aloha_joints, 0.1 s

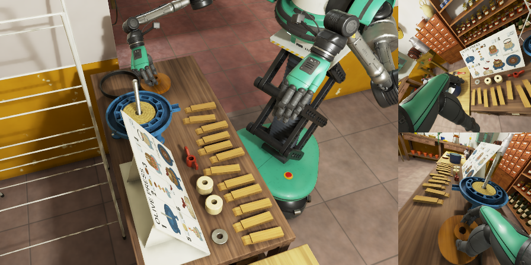R joints 48 52 -36 61 103 -79 -44, 524 -351 66, -28 30 -91, 73 69 0, 37, tips 15 21 124, 24 73 125, 6 73 125, -10 41 57, -21 41 51. L joints 76 44 -31 98 54 -105 28, 555 265 374, 0 0 -100, -100 0 0, 96, tips 15 12 123, 21 -106 124, 4 -106 125, -13 -107 122, -28 -104 102. Torso joints 271. Base. Camera 1222 583 1018, -48 -47 -74, -71 70 2
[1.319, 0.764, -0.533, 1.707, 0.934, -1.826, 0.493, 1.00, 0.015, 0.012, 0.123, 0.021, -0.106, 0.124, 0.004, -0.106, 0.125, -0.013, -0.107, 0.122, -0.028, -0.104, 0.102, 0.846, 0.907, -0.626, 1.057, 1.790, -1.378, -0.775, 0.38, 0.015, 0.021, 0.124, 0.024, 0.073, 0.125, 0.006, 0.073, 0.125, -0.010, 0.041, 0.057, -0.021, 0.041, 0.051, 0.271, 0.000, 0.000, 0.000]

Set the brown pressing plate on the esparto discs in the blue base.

[1.318, 0.765, -0.533, 1.707, 0.934, -1.825, 0.493, 1.00, 0.015, 0.012, 0.123, 0.021, -0.106, 0.124, 0.004, -0.106, 0.125, -0.013, -0.107, 0.122, -0.028, -0.104, 0.102, 0.890, 0.988, -0.637, 1.170, 1.829, -1.393, -0.654, 0.23, 0.017, 0.043, 0.119, 0.022, 0.060, 0.123, 0.006, 0.062, 0.122, -0.010, 0.041, 0.057, -0.021, 0.041, 0.051, 0.271, 0.000, 0.000, 0.000]
